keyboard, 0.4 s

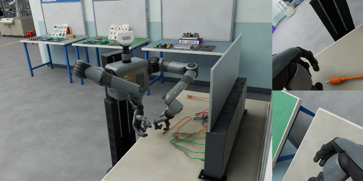R 11 717 1157, 62 23 -75, -54 82 -20, 37, tips 17 20 124, 26 73 125, 6 74 125, -13 40 67. L 110 882 1411, 1 100 0, 92 -1 -39, 14, tips 17 -25 108, 26 -68 109, 6 -44 75, -13 -40 67. Base. Camera 921, -2 39 92, 100 6 0

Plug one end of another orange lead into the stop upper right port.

R> x1 L> a1 f2 s1 e9
